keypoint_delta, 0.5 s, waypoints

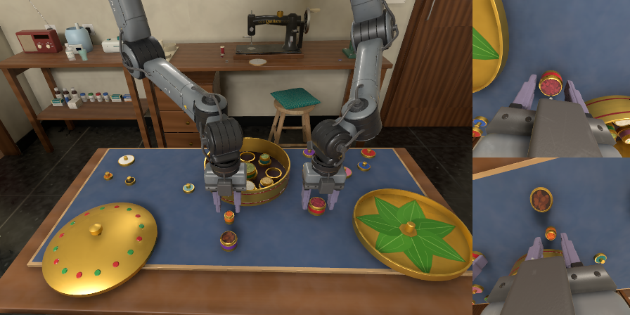R -36 526 491, 0 100 0, -100 0 5, 38. L 204 558 524, 0 100 0, -100 0 4, 58. Base. Camera 596, -2 60 80, 100 3 0

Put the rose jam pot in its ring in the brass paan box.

R500500500500500500500500500 L501503500539500499459500502 B500500500
